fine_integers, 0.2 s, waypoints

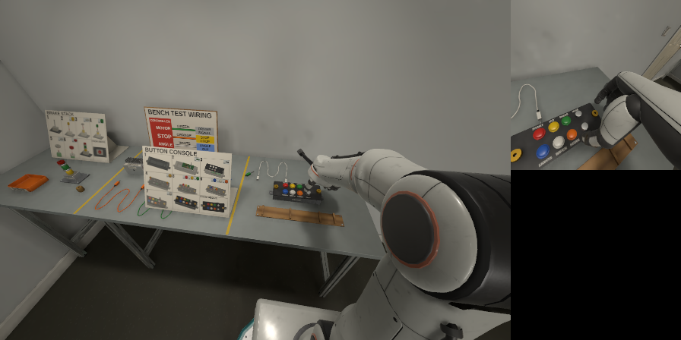R 646 -28 982, 29 19 -94, 64 -77 4, 56, tips 18 10 177, 22 113 178, 8 62 106, -14 57 93, -30 55 85. Base. Head 8 41. Camera 25 168 1578, 75 11 -66, 14 -99 0
64619,-2774,98155,-28292,-10302,-5285,5567,1838,1046,17653,2215,11288,17840,804,6199,10576,-1447,5651,9337,-3009,5546,8453,0,0,0,1413,7154

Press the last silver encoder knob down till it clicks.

61963,-2631,101828,-28293,-10329,-5249,5720,2120,1230,17668,2219,11927,17839,799,6199,10564,-1394,5627,9266,-2954,5541,8456,6,-2,-1,1387,7150
